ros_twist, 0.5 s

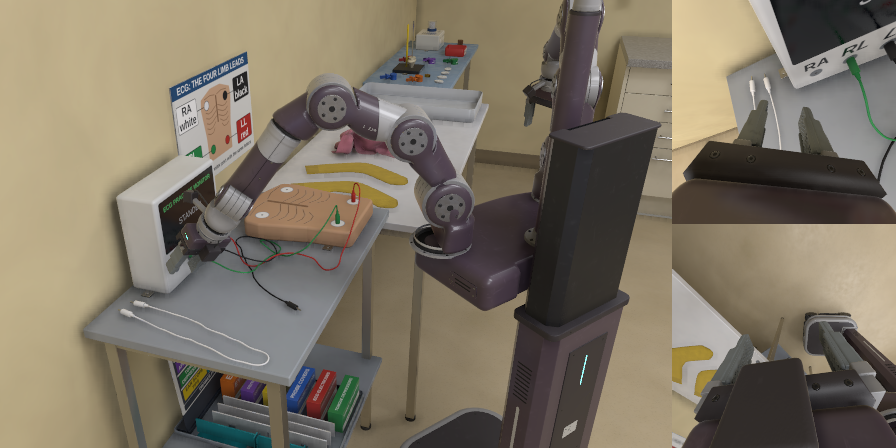R 339 -451 211, 10 -9 -99, -98 -16 -8, 94. L 368 647 106, 48 40 -78, 18 -92 -35, 44. Base. Camera -763 977 805, 74 -48 -47, -54 -84 -1

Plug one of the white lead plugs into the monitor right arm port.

right_twist: {linear: {x: 0.000, y: 0.002, z: 0.001}, angular: {x: 0.00, y: 0.00, z: 0.00}}
right_gripper: {position: 0.094}
left_twist: {linear: {x: 0.055, y: 0.132, z: -0.074}, angular: {x: -0.46, y: -0.54, z: 0.63}}
left_gripper: {position: 0.044}
cmd_vel: {linear: {x: 0.000, y: 0.000}, angular: {z: 0.000}}
